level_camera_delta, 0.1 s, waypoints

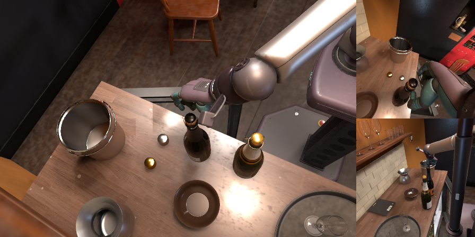R -55 621 261, -16 97 -20, -79 0 62, 30, tips 16 16 107, 16 78 107, 6 44 74, -10 40 66, -22 39 60. Camera 1855, -13 92 38, 99 14 0

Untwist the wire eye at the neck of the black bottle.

R496515497500499500500t500500500i500500500m500500500r500500499l500500500
